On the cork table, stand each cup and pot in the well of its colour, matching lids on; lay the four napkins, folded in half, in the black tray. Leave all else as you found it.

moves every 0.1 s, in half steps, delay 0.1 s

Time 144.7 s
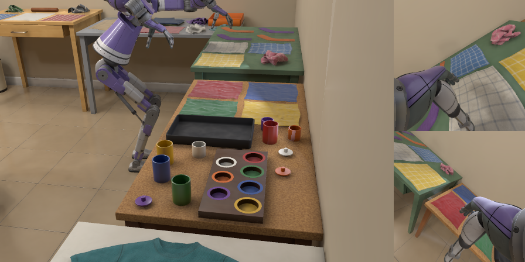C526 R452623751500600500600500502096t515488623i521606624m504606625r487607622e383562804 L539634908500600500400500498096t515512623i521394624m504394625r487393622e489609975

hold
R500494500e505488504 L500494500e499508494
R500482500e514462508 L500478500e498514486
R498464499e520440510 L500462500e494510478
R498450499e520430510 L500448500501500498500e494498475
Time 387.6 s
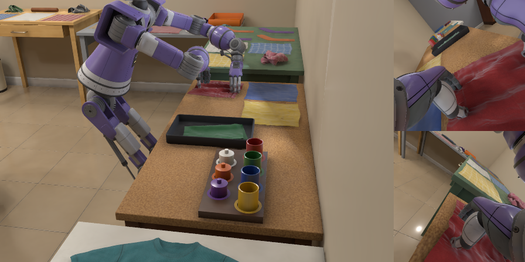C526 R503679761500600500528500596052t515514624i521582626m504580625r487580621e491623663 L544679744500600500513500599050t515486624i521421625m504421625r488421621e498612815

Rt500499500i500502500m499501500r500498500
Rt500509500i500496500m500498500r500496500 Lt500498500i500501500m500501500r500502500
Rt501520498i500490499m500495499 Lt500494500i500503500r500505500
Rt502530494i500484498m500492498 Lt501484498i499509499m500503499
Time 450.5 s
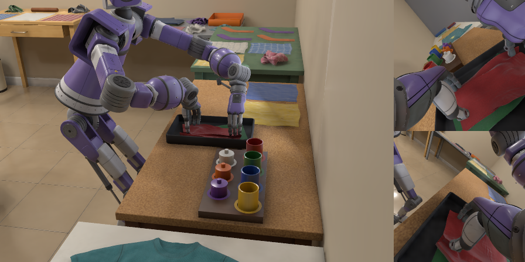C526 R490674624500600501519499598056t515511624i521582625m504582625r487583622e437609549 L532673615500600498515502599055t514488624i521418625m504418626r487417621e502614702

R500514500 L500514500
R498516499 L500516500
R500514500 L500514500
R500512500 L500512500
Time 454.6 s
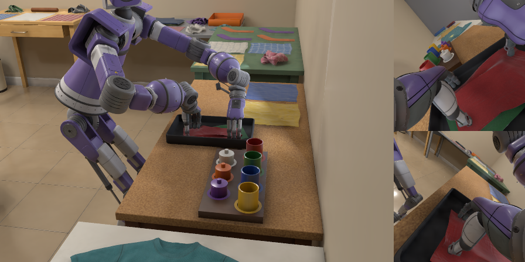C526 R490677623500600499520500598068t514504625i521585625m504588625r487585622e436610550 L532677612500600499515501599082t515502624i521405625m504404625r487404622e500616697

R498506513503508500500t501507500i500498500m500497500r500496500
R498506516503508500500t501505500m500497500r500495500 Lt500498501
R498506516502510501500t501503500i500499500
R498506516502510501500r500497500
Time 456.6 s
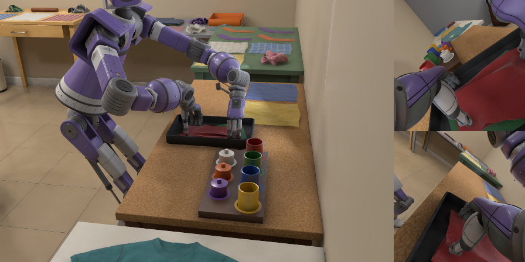C526 R490677629501600500533500594073t513503625i521591625m504591625r487592621e437612551 L532677612500600499515501599084t515503625i521404625m504404625r487403622e500616697

Rt503497500
R498502499 L502498501
R498492499t503498500 L502488501
R498480499503500500500 L502476501t500501499
R500468500t501499500i500499500r500499500 L500464500
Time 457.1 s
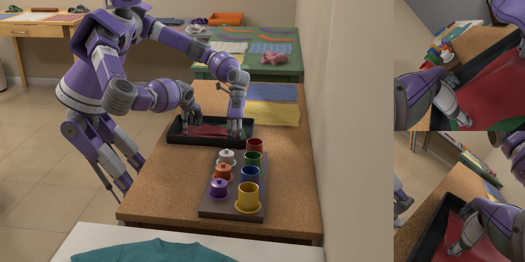C526 R489677629500600500533500594078t515500625i521592625m504592625r487593621e437612551 L532676612500600499515501599085t515504625i521404625m504404625r487403622e500615698

R502462501t499505500i500497500m500498500r500494500 L500460500t500499500
R502460501t499501500i500501500m500500501r500500501 L502460504
R504460505t499501500i500499500m500499500r500497500 L506460509t500496500i500501500m500501500r500502500e514474515
R509462512t499505500i500496500m500497500r500501500e517484500 L511460516500498500500t500492501i500504501m500502500
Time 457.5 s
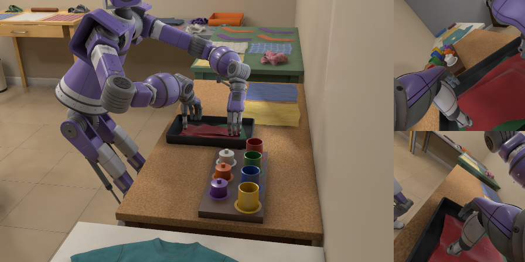C526 R490669629501600501533499594075t516502625i521591625m504592626r487590622e437609549 L532667613500600498515502599085t515503624i521404625m504404625r487403622e503611701

R516462522500498500500t499504500i500497500r500498500 L521460528500496500500t500496500i500505500m500505500r500504500
R528460533500496500500t500507500i500496500m500498500 L532460544500494500500t500494500m500503500
R538458546500494500500t500500499m500499500r500498500 L541460558500494500500t500500499i500499499
R545456556500492500500t500501500m500499500r500498500 L547460567499494502500t500498500i500503500m500504500r500504500
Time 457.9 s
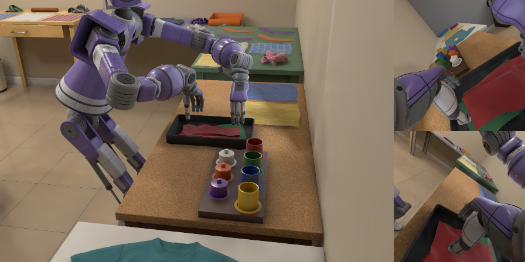C526 R494660634501600501531499595067t515507625i521587625m504589625r487589622e446607552 L537659619500600498512502599073t515496625i521409625m504407625r487407621e506606708

R549456561502492501500t500509500i500494500m500496500r500496500 L552458571499494502500t500493500i500506500r500506500
R552456564502492501500t500503500i500498500m500496500 L553460572500492500500t500498500i500503500m500501500r500502500
R554458565500494500500t500507500i500496500m500498500r500496500 L556464572500492500500t500496500i500505500m500505500r500505500
R557466567501494498500t499500500i500499500m500499500r500499500 L558468573t499498500i500504500m500505500r500504500e503476530
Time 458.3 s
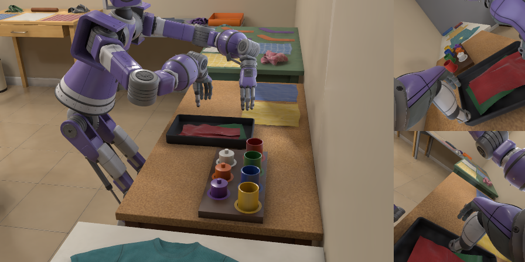C526 R503652645500600501526499596058t515512625i521583625m504586625r487585622e458608560 L546652632500600498508502600065t516492624i521413625m504411625r487411621e506604715

R559472569501496498500t500501500r500496500 L559474574500496500500t500496500i500505500r500505500e504476521
R560476567500496500500t500506500i500496500m500497500 L559478574500496500500t500496500i500504500m500505500r500505500
R560476570500494500500t500501500i500498500m500498500r500499500 L561478575500496500500t500496500i500505500m500505500r500505500
R558478566501494498500t500502500i500497500m500495500r500497500e553484569 L559480571500496500500t500496500m500505500r500505500
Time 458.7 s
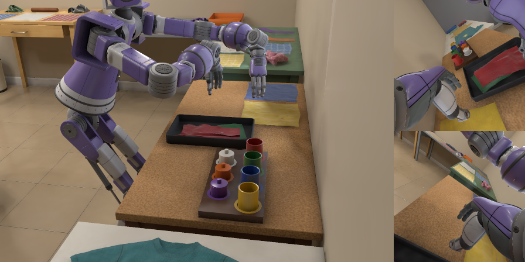C526 R516645661500600501522499597052t515515625i521580625m504584625r487581622e475606577 L560645649500600497504503600056t515489624i521418625m504417625r487417622e507599720

R553480559t500501500m500499500 L554482565t500496500m500501500
R543484549501498498500t501510499i500494500m500497500 L547484555500498500500t500488499i500506500m500503500
R533488537t500499500i500499500m500499500 L536486542500498500500t499500500i500501500m500501500
R524490525501498498500t500498500m500497500 L525490531t500502500
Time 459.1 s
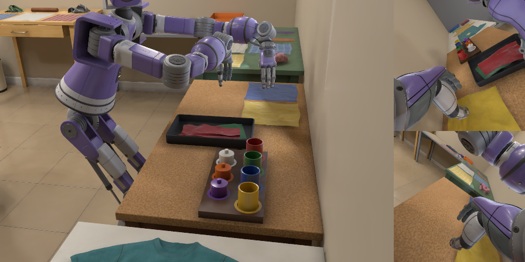C526 R526642672500600502520498598047t515517624i521578625m504581625r487579622e482603587 L570642661500600497502503600047t515483624i521422625m504420625r487421622e508596718

R514494515 L512494517
hold
hold
hold
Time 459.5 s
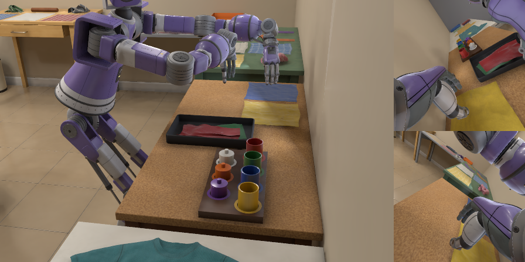C526 R529641675501600502519498598048t515516624i521578625m504579625r487579622e484603591 L573640665500600497502503600048t515485624i521422625m504421625r487421622e508593714

B503501500
B515503500
L503502500 B531505500
R508504499499500502500 B545507501
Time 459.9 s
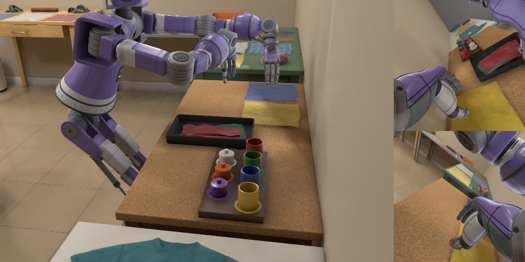C526 R531640676501600502519498598048t515516624i521578625m504578625r487579622e489603591 L575639665501600497502503600048t515485624i521422625m504421625r487421622e514593714

R511506498 B552508501
B550508501
B541507500
B524504500
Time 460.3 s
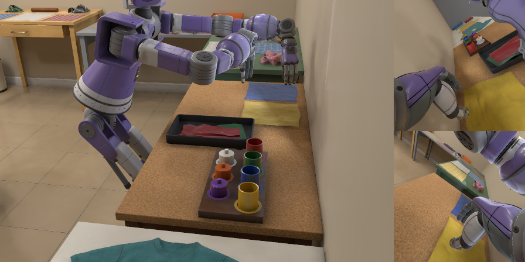C526 R551641675500600502519498598048t515516624i521578625m504578625r487579622e506603591 L595641665500600497501503600048t515485624i521422625m504421625r487421622e530593714

hold
hold
hold
hold
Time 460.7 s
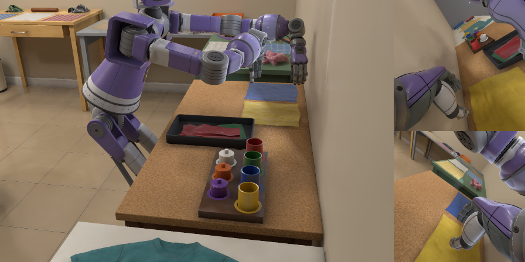C526 R557641675500600502519498598048t515516624i521578625m504578625r487579622e512603591 L601641665500600497501503600048t515485624i521422625m504421625r487421622e536593714

hold
hold
hold
hold
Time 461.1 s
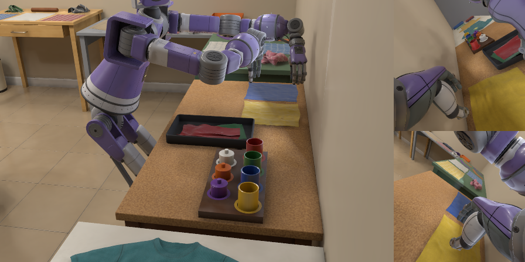C526 R557641675500600502519498598048t515516624i521578625m504578625r487579622e512603591 L601641665500600497501503600048t515485624i521422625m504421625r487421622e536593714

hold
hold
R500504500e499514502 L500506500
R500518500e498546509 L498520499e502534501
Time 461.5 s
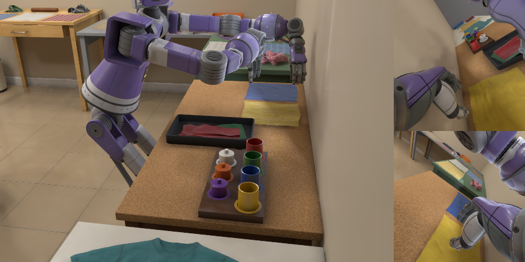C526 R557641675501600502519498598048t515516624i521578625m504578625r487579622e512603591 L601640665500600497501503600048t515485624i521422625m504421625r487421622e536593714

R499538502500500503500e498578513 L498540499500500503500e502562501
R499552502e499594514 L500554500e503578502
R500556500e498596513 L502558501e503582502
R501550498e498584513 L502548501e502576504
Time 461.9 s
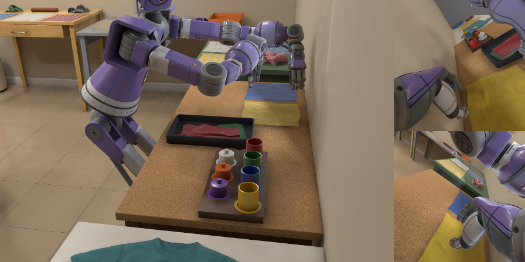C526 R557648675499600502519498598048t515516624i521578625m504578625r487579622e512616593 L601648665499600497501503600048t515485624i521422625m504421625r487421622e536604714

R500546500e499574512 L500544500e503570502
R500540500500500497500e500568510 L502538501e502566501
R500536500e502566511 L500536500501500498500e501566498
R500524500e502554514 L501522498500500497500e502554497
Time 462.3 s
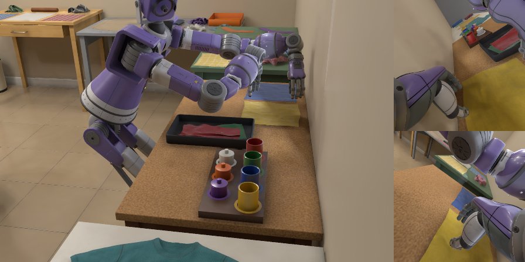C526 R557658675500600502519498598048t515516624i521578625m504578625r487579622e511633596 L601658665499600497501503600048t515485624i521422625m504421625r487421622e537619714

R502508501e500532513 L501506498e501530496
hold
hold
hold
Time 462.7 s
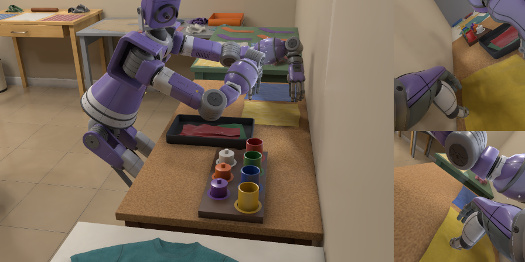C526 R557660675500600502519498598048t515516624i521578625m504578625r487579622e512640598 L601660665500600497501503600048t515485624i521422625m504421625r487421622e537626714

hold
hold
Re507472480
Re512448467
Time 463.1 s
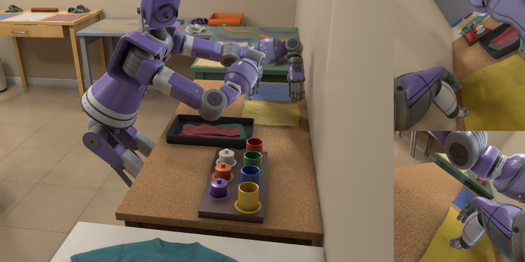C526 R557661675500600502519498598048t515516624i521578625m504578625r487579622e512640598 L601660665500600497501503600048t515485624i521422625m504421625r487421622e537626714

Re512438464
Re510440470
R500500500e510436473
Re508436476
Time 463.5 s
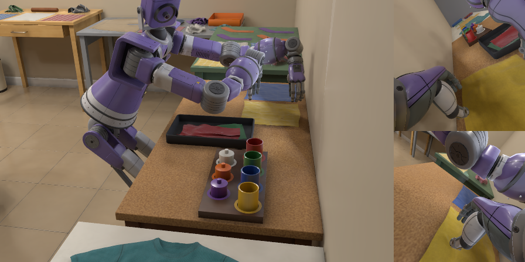C526 R557661675500600501519498598048t515516624i521578625m504578625r487579622e514625590 L601660665500600497501503600048t515485624i521422625m504421625r487421622e537626714

Re508438483
hold
hold
hold
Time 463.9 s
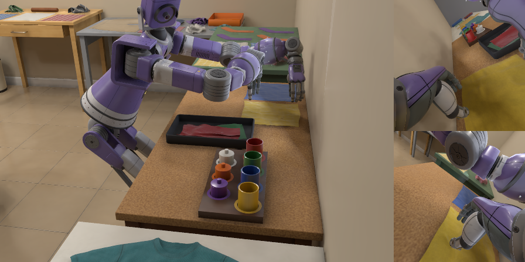C526 R557661675500600502519498598048t515516624i521578625m504578625r487579622e515617588 L601660665500600497501503600048t515485624i521422625m504421625r487421622e537626714

R500510500 L500510500
R498522499 L500522497500502500500
R498540499500502500500e495514496 L501540496502506501500
R498550499500504500500 L501550496502508501500
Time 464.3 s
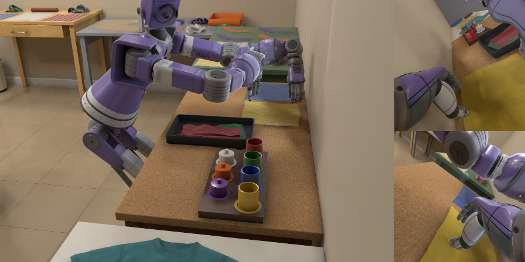C526 R557663675500600502519498598048t515516624i521578625m504578625r487579622e515619588 L601662665500600497502503600048t515485624i521422625m504421625r487421622e537627713

R498554499 L501554496500506500500
R500550500500502500500 L502550497501506498500
R500538500500502500500 L502538497
R500526500 L502524497
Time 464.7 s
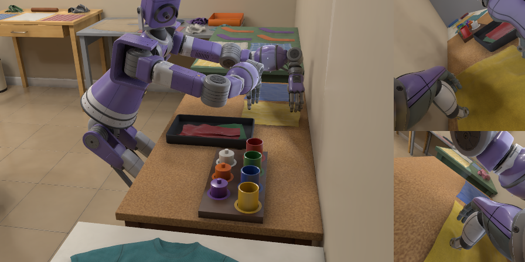C526 R557673675500600502521498598048t515516624i521578625m504578625r487579622e514623588 L601673664500600497507503600048t515485624i521422625m504421625r487421622e537626709

R500516497 L500518500500502500500
R500514500 L500514500
R500512500 L501512498
R500512500 L500512500
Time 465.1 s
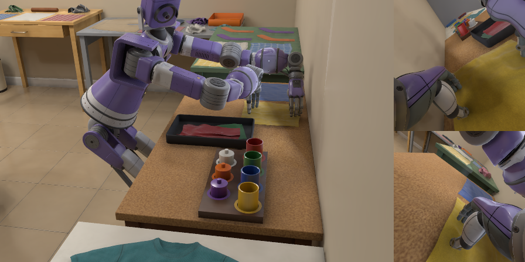C526 R557677675500600502522498598048t515516624i521578625m504578625r487579622e514626588 L601677664500600498508502600048t515485624i521422625m504421625r487421622e537625707

R500512500 L500510500
R500510500 L500510500
R500508500 L500508500
hold
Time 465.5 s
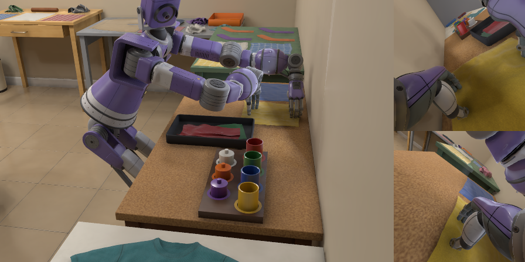C526 R557679675500600502522498598048t515515624i521578625m504578625r487579622e513627588 L601679664500600498508502600049t515485624i521422625m504421625r487421622e537624705

hold
R500508500500500500500 Lt500499500
Rt500503500i500497500m500497500r500497500 Lt500497500i500503500m500503500r500503500
R500508500500500500500t500505500i500495500m500495500r500495500 Lt500495500i500505500m500505500r500505500
Ri500495500m500495500r500495500 Li500505500r500505500
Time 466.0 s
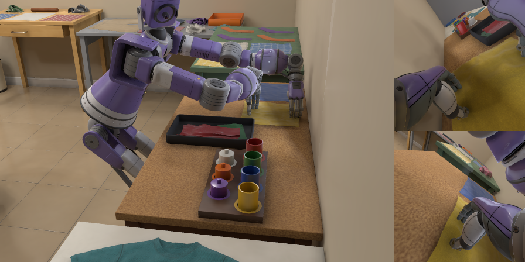C526 R557679675500600501522499598048t515515624i521577625m504578625r487578622e514627589 L601679664500600498508502600048t515485624i521422625m504422625r487422622e537624705

Ri500495500m500495500r500495500 Li500505500m500505500r500505500
Rt500505500i500495500m500495500r500495500 Lt500495500i500505500m500505500r500505500
Ri500495500m500495500r500495500 Li500505500m500505500r500505500
Rt500501500i500495500m500495500r500495500 Li500505500m500505500r500505500
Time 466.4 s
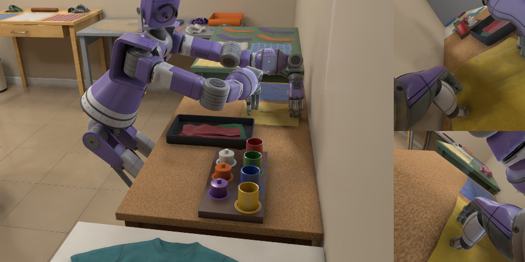C526 R556679675501600501522499598041t515515624i521571625m504572625r487572622e514627589 L601679664500600498508502600040t515484624i521429625m504428625r487428622e537624705

Ri500495500m500495500r500495500 Lt500494500i500505500m500505500r500505500
Ri500494500m500495500r500495500 Li500505500m500505500r500505500
Ri500494500m500495500r500495500 Lt500493500i500505500m500505500r500505500
Ri500493500m500495500r500495500 Lt500493500i500505500m500505500r500505500
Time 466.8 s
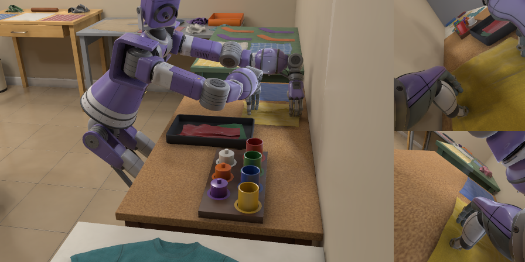C526 R557679675501600501522499598037t515514625i521566626m504565626r487565622e514627589 L601679664500600498508502600033t515483625i521436625m504435625r487435622e537624705

Rm500494500r500495500 Lt500492500i500505500m500505500r500505500
Ri500498499m500494500r500495500 Lt499491499i500505500m500505500r500505500
Rm500494500r500494500 Lt499490499i500505500m500505500r500505500
Rm500494500r500494500 Lt499489499i500506500m500505500r500505500
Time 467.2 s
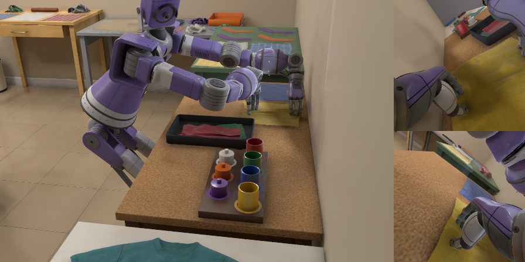C526 R557679676501600502522498598031t515516625i521565627m504559626r487559622e514627589 L602679664500600499508501600026t516482625i521441626m504441625r487441622e537624705

Rm500494500r500494500 Li500506500m500505500r500505500
Rm500494500r500494500 Lt500490500i500506500m500505500r500505500
Rm500494500r500494500 Lt500490499i500506499m500505500r500505500
Rm500494500r500495500 Lt500489499i500506498m500505500r500506500
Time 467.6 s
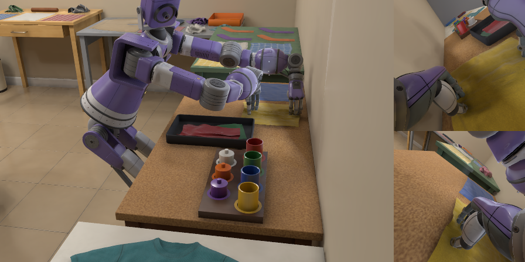C526 R557679675501600501522499598026t515517624i521563625m504552626r487551622e514627589 L602679664500600499508501600015t515478625i521448626m504447625r487448622e537624705

Rt501511499i500496499m500498499r500501500 Lt500488499m500505500
Rt501524496i500489497m500496497 Lm500504500
Rt503535490i499483494m501493495r500502500 L500510497t500488499
Rt503534489i499484494m501492495r500499500 Lt500487499
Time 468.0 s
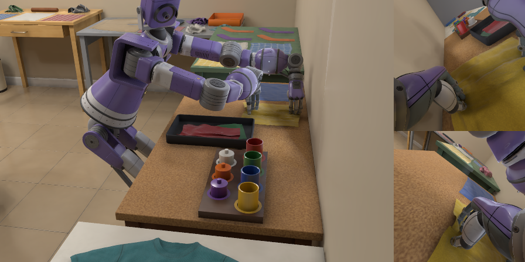C526 R557679675501600501522499598017t515521624i521559624m504548625r487550622e513627589 L602679664500600499508501600005t515473626i521454624m504452626r487453622e537624705

Ri499488496m501491497r500497500 Lt500488499
Rm500491497r500497500 Lt499488499
Rt501521492 Lt499487498i500496501
Rt501524491i500489496 Lt499487498
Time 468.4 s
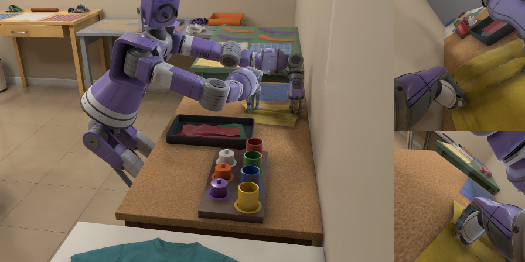C526 R557679675501600501522499598000t517535622i520551623m508546625r487548622e513627589 L602679664500600498508502600000t516466626i521453624m504454626r487453622e537623705

Ri500488495 Lt500487497i499500500m500501499
Rt501525490 Lt501478492i499509497m500505497
Ri499487494 Lt503469485i498516493m501508495
Lt504466482i498518492m501509495
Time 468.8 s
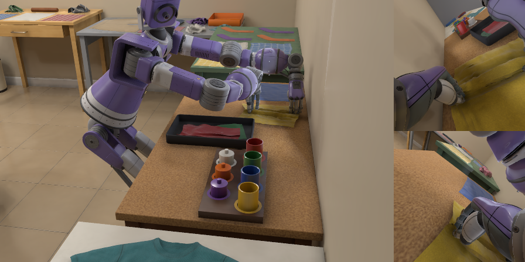C526 R557679675501600501522499598000t517535623i522551624m507547625r487547622e513627589 L602679664500600498508502600000t515459625i521450625m504455625r487453622e537623705

Rt501526489i497487494 Lt504468483
hold
Li497518491
Lm499507496
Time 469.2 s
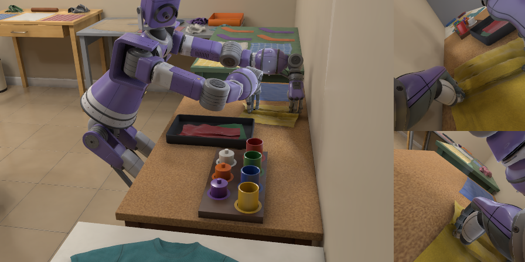C526 R557679675501600501522499598000t518535623i520551624m507546625r487547622e513627589 L602679664500600498508502600000t515456624i522450626m506455624r487453622e537624705

hold
hold
L498498499
L498490499t503470485
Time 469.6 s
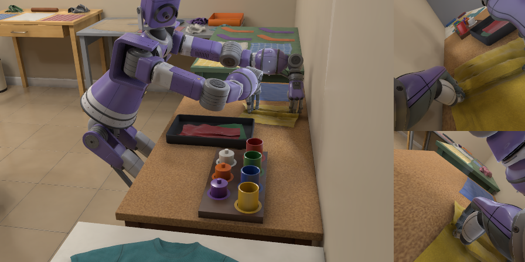C526 R557679675501600501522499598000t517535623i519551624m507546625r487547622e513627589 L602679664500600498508502600000t516456624i522450626m507456624r487453622e537624706

L502480501t502478489i498512494m498503497r500498500
L502476504t500491497i499505498m497497500r500496500
L502478504t499507500i499495500m498489501r501494499
L500484503t499504500i499499499m499493501r500495500
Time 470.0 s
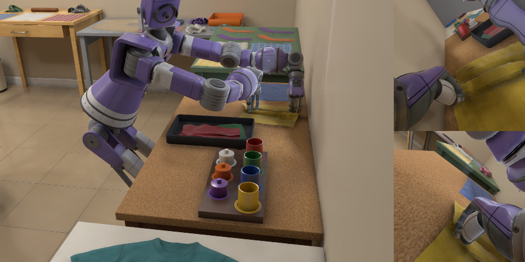C526 R557679675501600501522499598000t517535623i519551624m507546625r487547622e513627589 L602676664500600498508502600000t516456624i522448626m505454624r487451622e537624707

L498492499t500509501i500492501m500489502r500492500
L498498496500502500500t500503500i500498500m500496500r500496501
L499500494t500507500i500493500m500493500r500492500
L499500492500502500500t500501500i500499499m500498500r500498500
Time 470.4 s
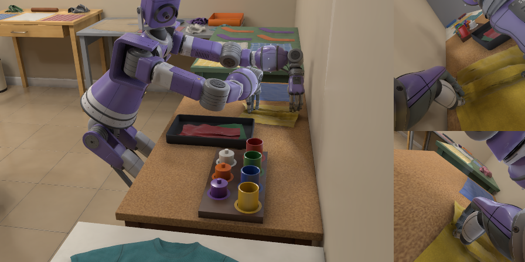C526 R557679675501600501522499598000t517535623i519551624m507546625r487547622e513627589 L601673664500600498509502600005t515463625i521443626m504443625r488443622e537625708

L499500492500504500500t500506500i500494500m500494500r500494500
L498500493t500502500i500498500m500498500r500498500
L498500493502502501500t500508500i500493500m500493500r500493500
L499502494502502501500t500502500i500498500m500498500r500498500
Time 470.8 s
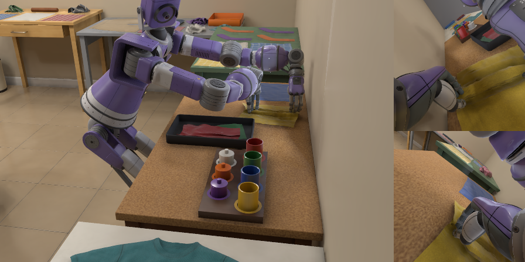C526 R557679675501600501522499598000t517535623i519551624m507546625r487547622e513627589 L601673662500600498511502599014t515468624i521439625m504438625r488438622e537623706

L500500493t500507500i500493500m500493500r500494500
L498502493500504500500t500510500i500490500m500490500r500490500
Lt500512500i500488500m500488500r500490500
Lr500491500
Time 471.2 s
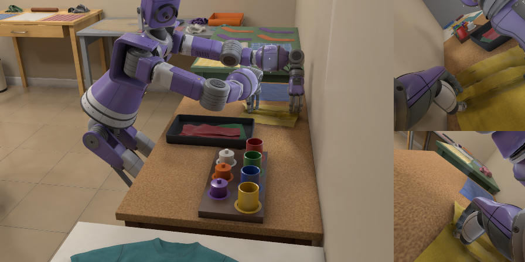C526 R557679675501600501522499598000t517535623i519551624m507546625r487547622e513627589 L600673661500600498513502599033t515477624i521429625m504429625r488429622e537621704

L502500501r500496500e495508494
Le496508492
hold
Lt500503500i500498500m500498500r500498500e496502492
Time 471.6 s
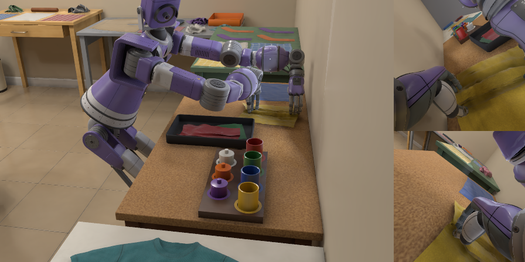C526 R557679675501600501522499598000t517535623i519551624m507546625r487547622e514627588 L600673661500600498513502599045t515483624i521423625m504423625r487423622e537622703

L500500497t500504500i500497500m500497500r500496500
L498502493500502500500i500497500m500497500
L499502494
L499502494501502498500
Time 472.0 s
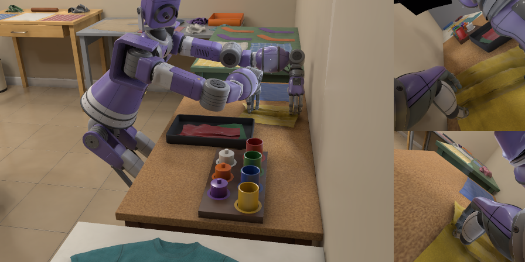C526 R557679675501600501522499598000t517535623i519551624m507546625r487547622e514627588 L600673660500600498514502599051t515486624i521421625m504420625r487420622e537622701

L498504496
L500508497
L502510501
L502510501e508470493
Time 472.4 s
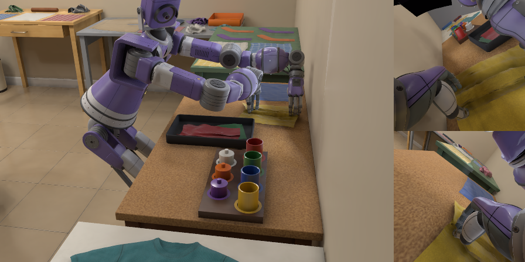C526 R557679675501600501522499598000t517535623i519551624m507546625r487547622e514627588 L600674660500600499515501599052t514487624i521420625m504420625r487419622e537623701

L500512500e506468492
L500512500e506476492
L498514499e506490495
L500512500e505494496
